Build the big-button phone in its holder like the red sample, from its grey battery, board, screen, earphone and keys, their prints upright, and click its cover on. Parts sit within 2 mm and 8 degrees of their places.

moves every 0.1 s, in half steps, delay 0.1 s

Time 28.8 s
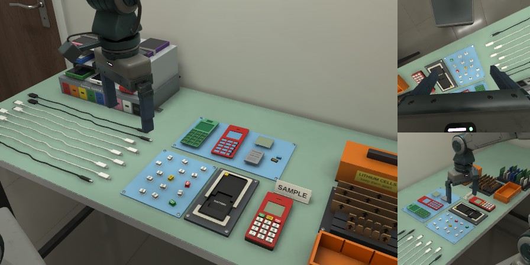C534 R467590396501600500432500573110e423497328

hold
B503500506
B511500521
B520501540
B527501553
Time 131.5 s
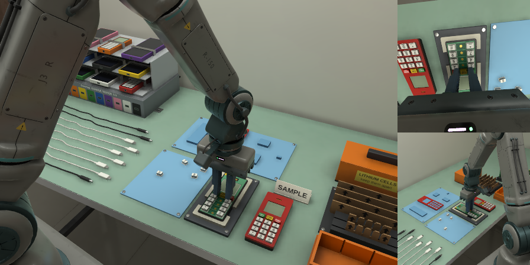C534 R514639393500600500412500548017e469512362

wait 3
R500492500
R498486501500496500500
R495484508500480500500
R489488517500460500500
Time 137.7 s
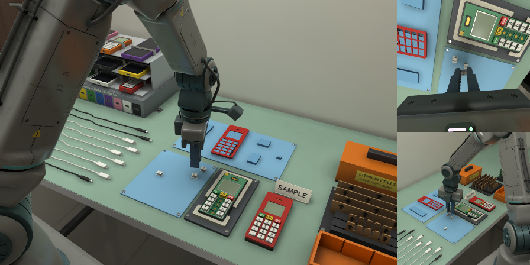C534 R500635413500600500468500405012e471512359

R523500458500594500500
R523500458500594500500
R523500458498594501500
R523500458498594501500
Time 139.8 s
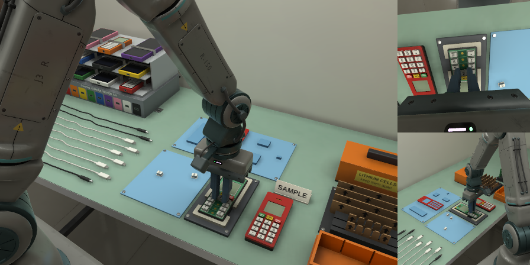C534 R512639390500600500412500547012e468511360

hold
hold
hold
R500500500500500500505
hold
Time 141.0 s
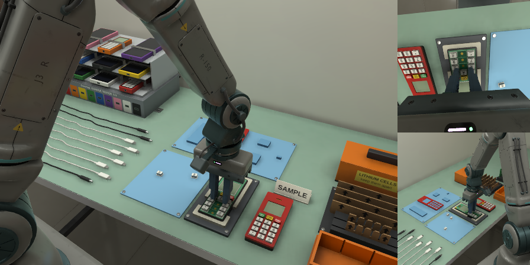C534 R512639390500600500412500547017e468510360

R481484513
R463490526500498500500
R442494540
R425498551500498500500
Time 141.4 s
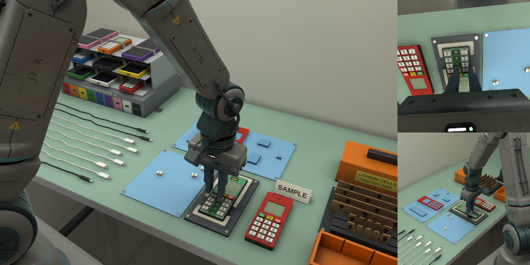C534 R507636394500600500412500547017e463508361

R419500557500496500500
R417500558
R417504558500498500500
R420512555500498500500
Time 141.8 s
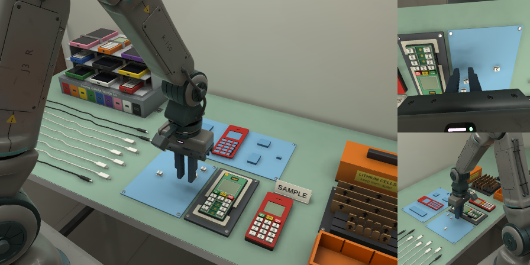C534 R489636407500600500411500545017e455507366

R437522544
R455526529501498502500
R478516515
hold
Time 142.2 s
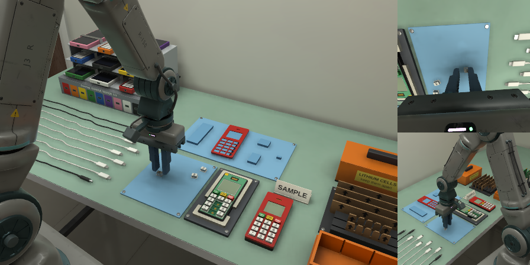C534 R477640415500600500410500544017e453509372

R500500500500500500500
hold
hold
hold
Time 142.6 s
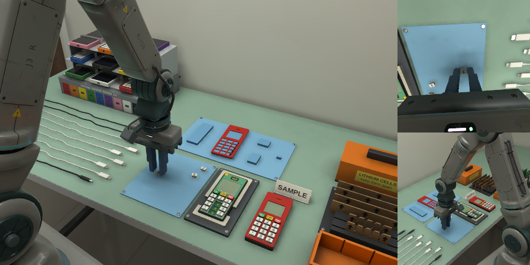C534 R476640415500600500410500544017e453509372

R503504501
R503510503
R503510503
R501508502
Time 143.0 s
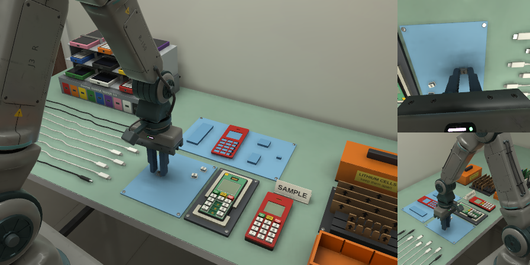C534 R477642416500600500410500544017e454510374

hold
R499502498
R499500498500500500493
hold
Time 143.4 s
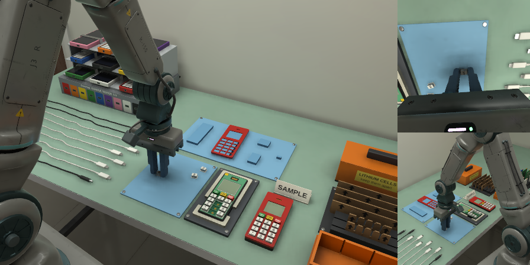C534 R477643416500600500410500544017e454510374

hold
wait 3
R500492500
R504480499
R517466488500502500500
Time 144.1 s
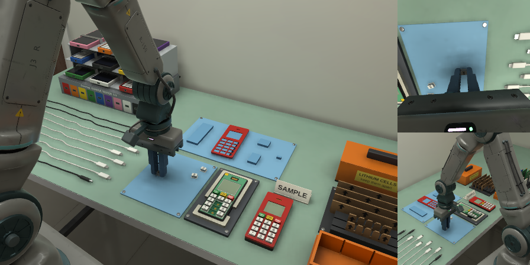C534 R477641416500600500410500544012e453509373

R535458473
R558470454
R572488440500502500500
R579500435
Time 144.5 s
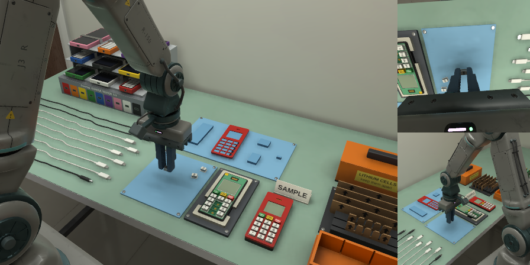C534 R486635408500600500410500545012e455507365

R581502435500502500500
R581500435500502500500
R577502436500504500500
R560506448
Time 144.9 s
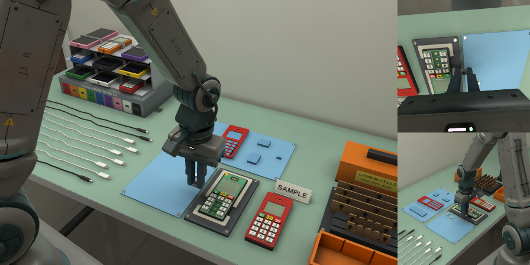C534 R503635394499600500411499546012e462508359

R541510466
R520508484
hold
hold
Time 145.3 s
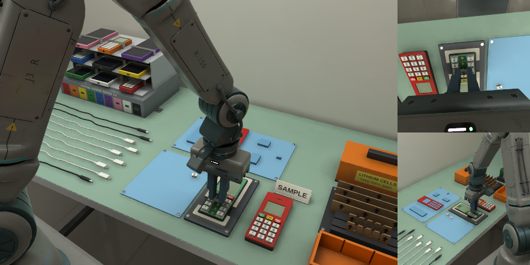C534 R511636387499600500412499547012e466509358

R500500500
hold
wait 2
R500508500
R500514500
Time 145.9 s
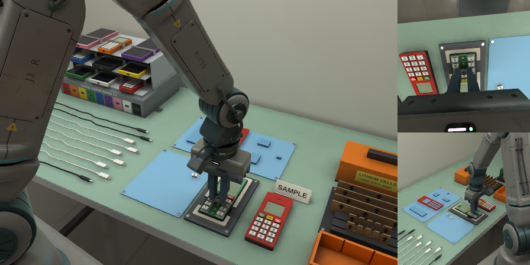C534 R511637387500600500412500547012e466509358

R500512500
R500506500
hold
R500502500
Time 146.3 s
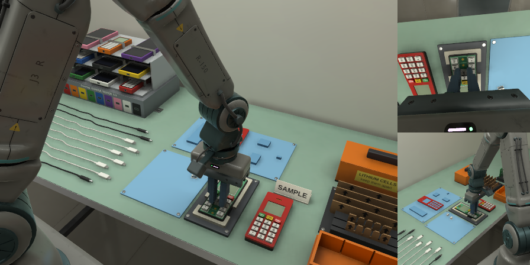C534 R511639387500600500412500547012e467510359

hold
hold
R500500500500500500505
hold
hold
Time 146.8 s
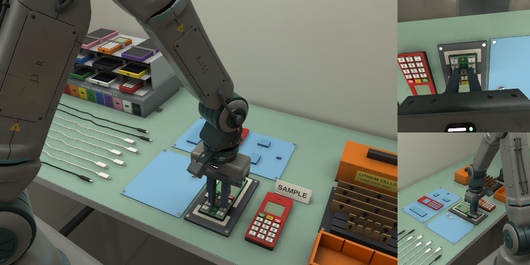C534 R511639387500600500412500547017e467510359

hold
R500492500
R499486503
R491484516500496500500
R481488537500490500500
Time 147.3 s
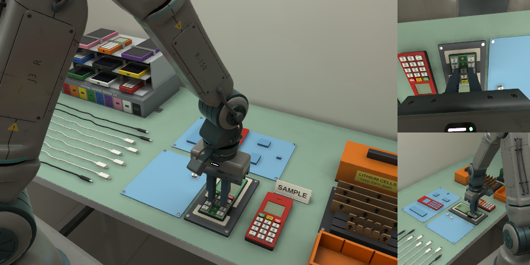C534 R510637388500600500411500546017e465509359

R472494557500482500500
R465500572500478500500
R461506580500476500500
R460512578500478500500
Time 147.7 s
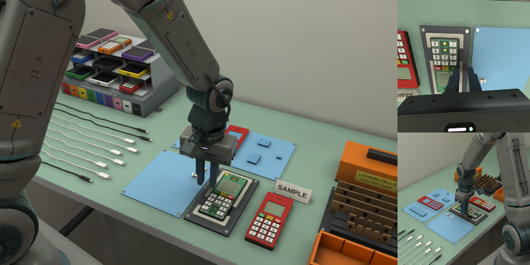C534 R503636403500600500405500532017e463510365

R469520562500482500500
R479524542500488500500
R489516521
R496506506502498499500
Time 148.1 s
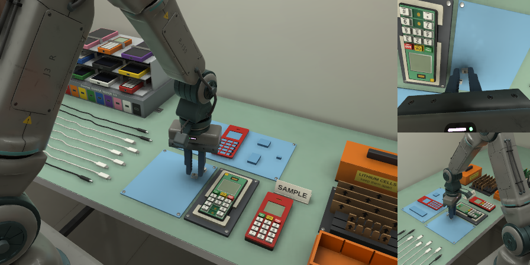C534 R498640413500600499403500523017e464513371

hold
hold
R500500500
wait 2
R500504500
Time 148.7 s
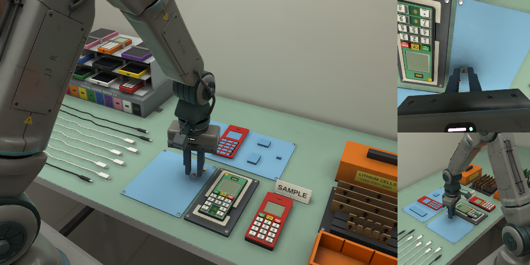C534 R498641413500600500403500522017e464513371

R500508500500502500500
R500510500
R500508500
hold
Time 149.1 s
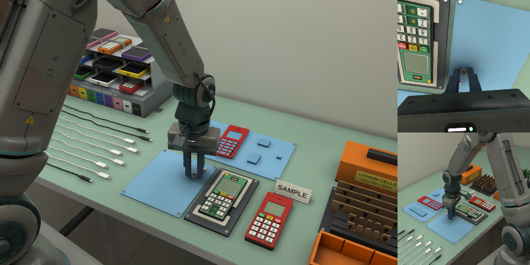C534 R498642413500600500403500523017e465514372

hold
R500500500500500500493
hold
hold
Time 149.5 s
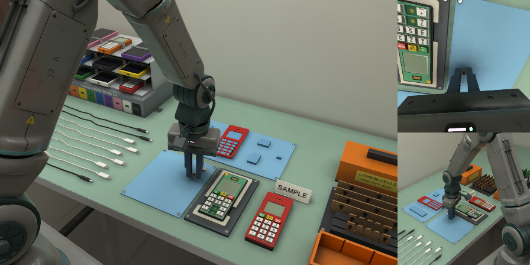C534 R498643413500600500403500523012e465514372

hold
R500492500
R501480497
R508466480500506500500
R515460460500510500500
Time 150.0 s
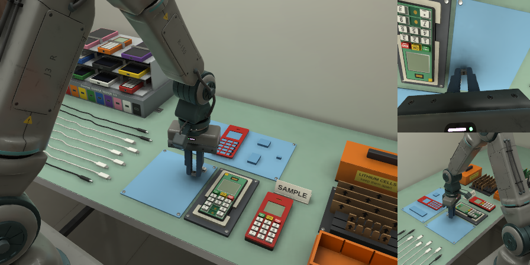C534 R499638412500600500403500525012e463512369

R525470435500516500500
R532488418500520500500
R536500410498524501500
R534502413498522501500
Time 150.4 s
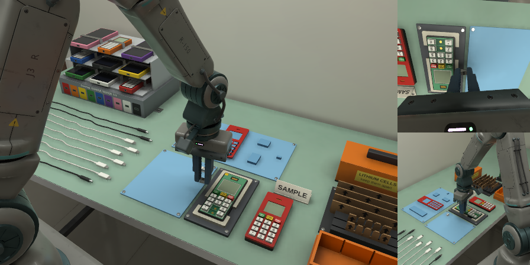C534 R505635395500600500408500539012e462508360

R527506433500518500500
R519512453500512500500
R510510475500506500500
hold
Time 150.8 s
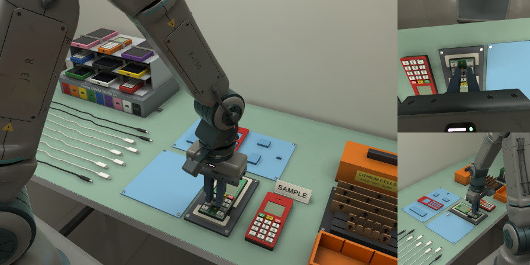C534 R509637384500600500412500547012e464508356

hold
hold
hold
hold
R500506500
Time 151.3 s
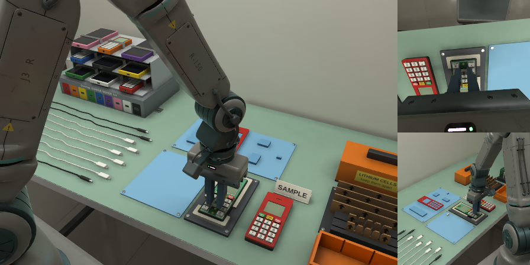C534 R509637384500600500412500547012e464508357

R501512502
R500512500
R500508500
hold
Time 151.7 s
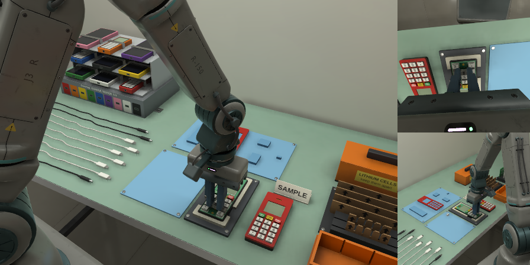C534 R509639384500600500412500547012e466509357

hold
hold
hold
R500500500500500500505
hold
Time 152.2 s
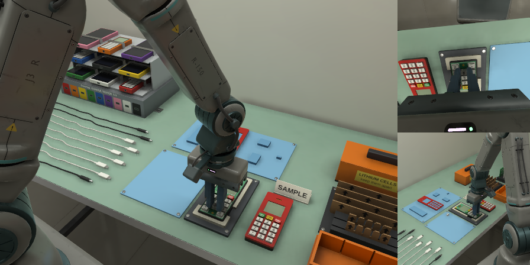C534 R509639384500600500412500547014e466509358

hold
hold
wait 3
R500492500
R499484504
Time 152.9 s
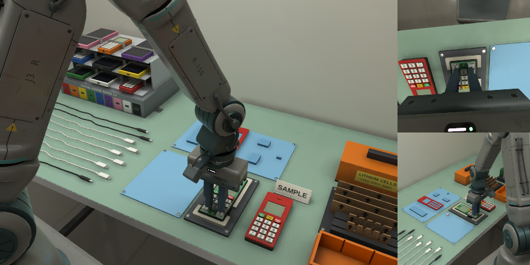C534 R509638384500600500412500547017e466509357

R496484523
R492490548
R487494577
R482500598
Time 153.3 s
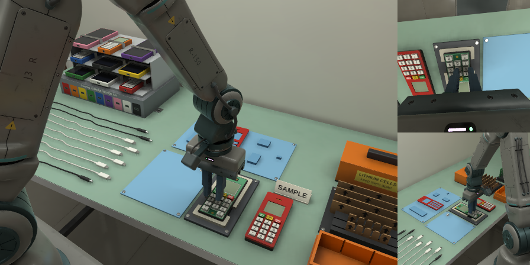C534 R508636394500600500412500547017e464509361

R481506607
R483512604
R486520584500502500500
R489526557
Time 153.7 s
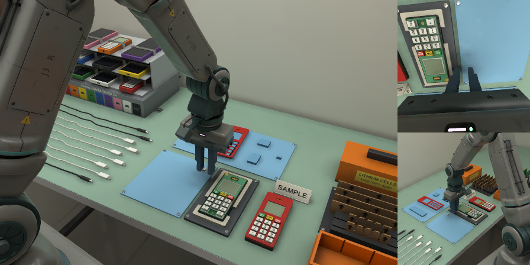C534 R504638416500600500412500548017e465514373

R495518527
hold
hold
R500498500
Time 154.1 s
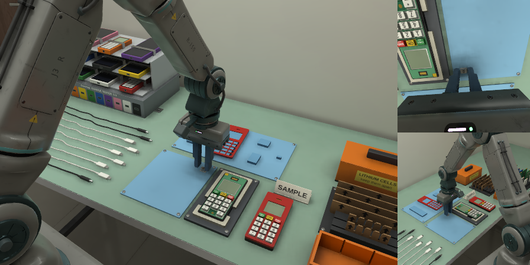C534 R504641419500600500412500548017e466516376

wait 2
R500504500
R502508499
R502510499
R500508500
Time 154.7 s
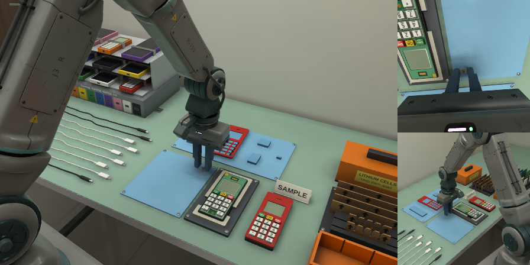C534 R504642419500600500412500548017e466517376

hold
hold
R500500500500502500493
hold
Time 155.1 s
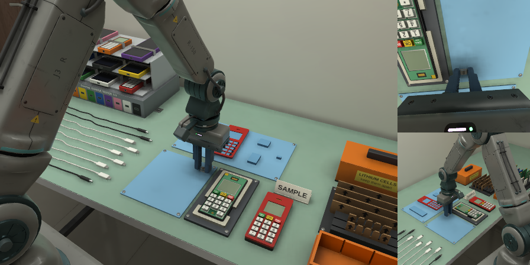C534 R504642419500600500412500548017e466517377

R500500500500500500500
hold
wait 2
R500492500
R501482496
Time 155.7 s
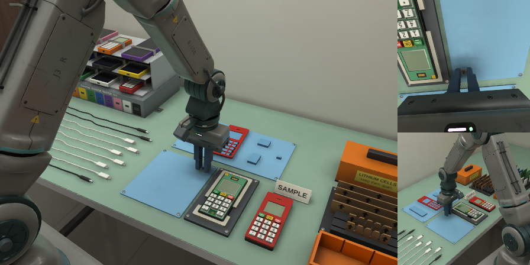C534 R504642419500600500413500549012e466517376

R504466475
R507458449
R510470416
R512490393500498500500
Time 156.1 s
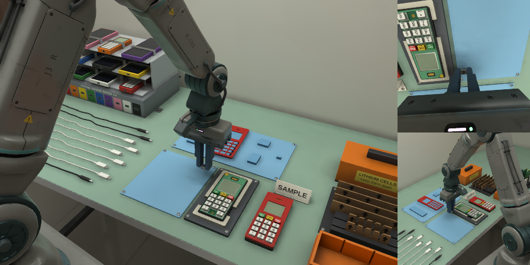C534 R505635411500600500413500549012e463511368

R513500384
R512500387
R510506409
R507510438
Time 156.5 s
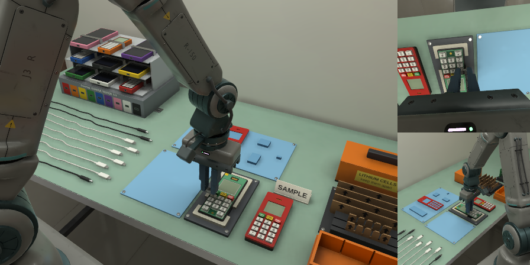C534 R507635387500600500412500548012e462507357

R504508471498498501500
R501502491
hold
hold
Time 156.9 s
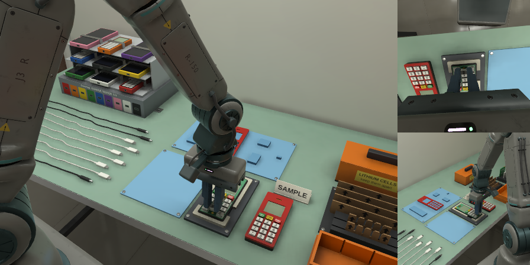C534 R508636381500600500412500547012e463507355

hold
R500508500
R500514500
R500514500
R500508500
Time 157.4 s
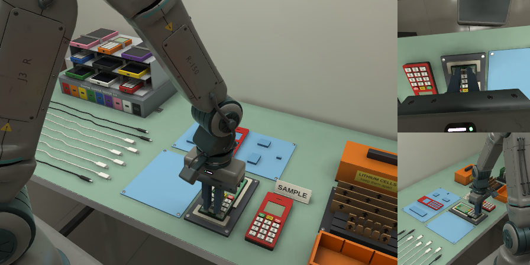C534 R508638381500600500412500547012e465508356

hold
hold
hold
R500500500500500500505
hold
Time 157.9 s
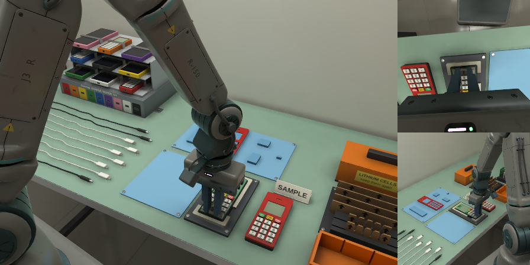C534 R508639381500600500412500547018e465508356

hold
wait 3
R500492500
R501486504500500500540
R506484528502500499540
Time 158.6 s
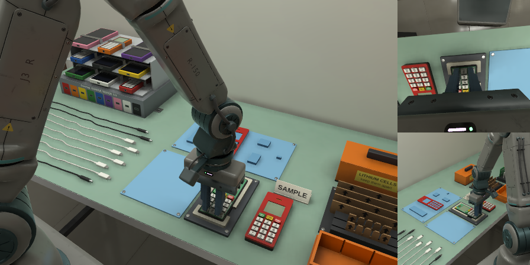C534 R508637382500600500412500547035e464508356

R512488555500500500533
R521496588500498500500
R526500614500496500500
R528500624
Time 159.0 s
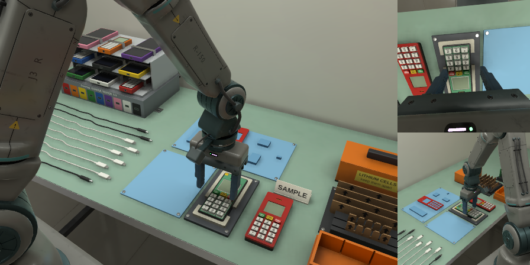C534 R512636399500600500411500546068e467511364

R527500626500498500500
R526500625502498499500e530544559
R526502625502496499500
R528506624
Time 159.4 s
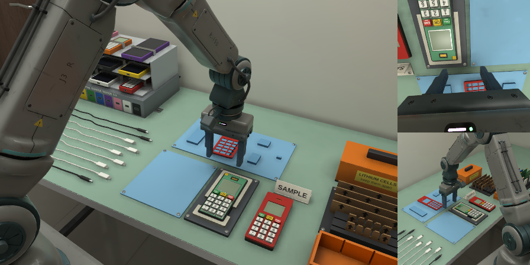C534 R518636427500600500410500544068e473521378

R527510620500498500500
R522516596500498500500
R515520565
R507514531
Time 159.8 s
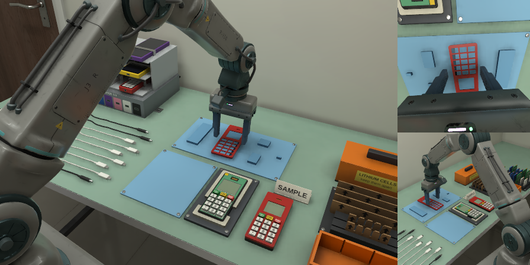C534 R523639448499600499410500543068e477533390

R502504510
hold
hold
hold
R502506499
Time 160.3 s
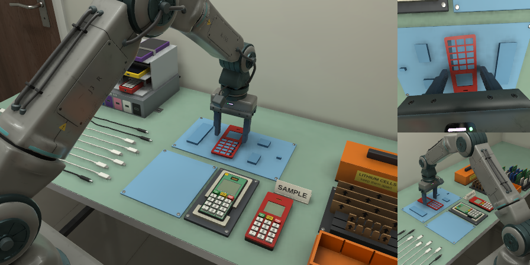C534 R523640449500600500410500543068e477534391

R502512499
R502514499
R500510500
R500506500
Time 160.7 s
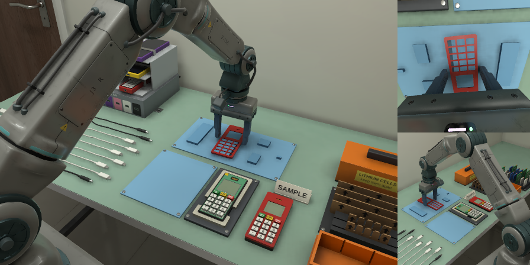C534 R523642449500600500410500543068e478536391

hold
hold
R499500498500498500488
hold
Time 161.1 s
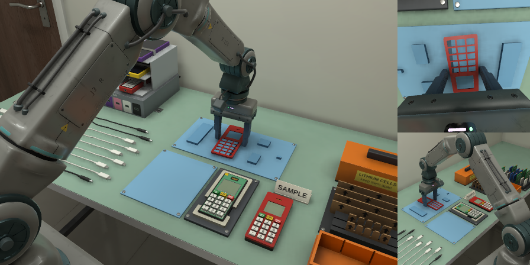C534 R523642449500600500410500543068e478536392

R500500500
hold
R500500500500500500496
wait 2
R500492500
R501480496
R497466475500502500500
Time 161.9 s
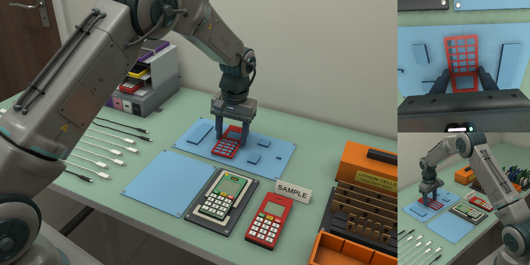C534 R523641449500600500409500542059e478535391

R492458450
R487470417500502500500
R484490393500504500500
R483498383
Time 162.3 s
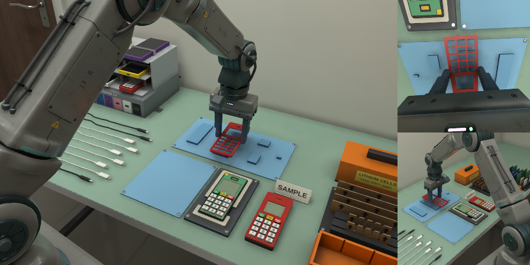C534 R521635435500600500410500543059e474523380

R481500383500502500500
R481502383500504500500
R482506387
R486510409498502501500
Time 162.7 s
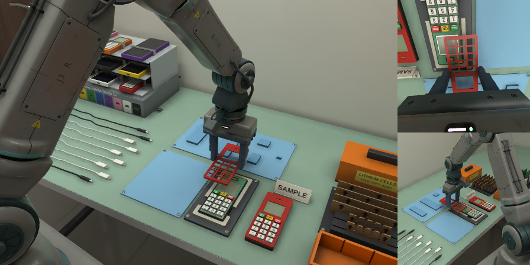C534 R517635410500600501411500546059e470514367

R490514438
R495512470
hold
hold
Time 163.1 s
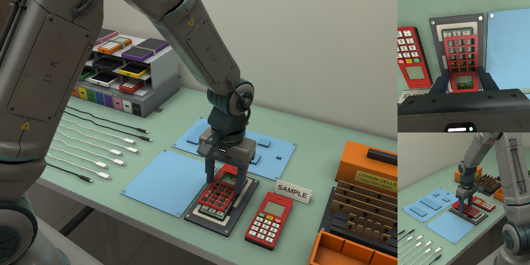C534 R515638398500600500411500546059e470513364

hold
hold
R500500489
R499502481
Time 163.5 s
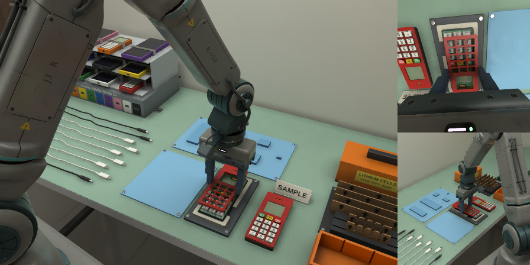C534 R515638398500600500411500546059e470512363

R500504483
R500506489
R501510496
R499514498
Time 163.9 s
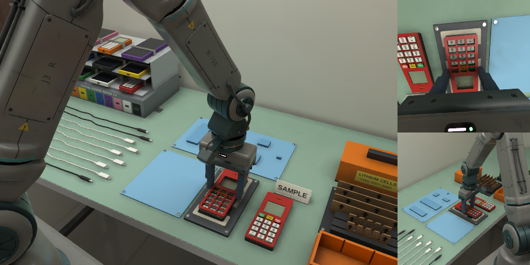C534 R515639395500600500411500546059e470513363

hold
hold
hold
R500502500500500500490
